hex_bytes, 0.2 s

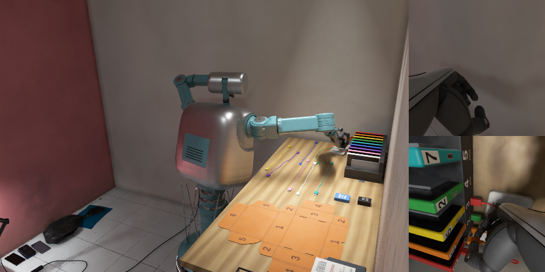R 819 721 1834, 93 4 35, -5 100 2, 2, tips 18 33 107, 19 57 108, 6 44 65. L 159 521 2200, 55 79 27, 44 0 -90, 5, tips 18 -32 106, 18 -62 108, 6 -43 74. Base. Camera 804, -2 34 94, 100 5 0

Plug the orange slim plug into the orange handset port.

81180E8157658798A8FFF800800800800800800800800800800800800800800800F0E800800800800800800800800800800800800
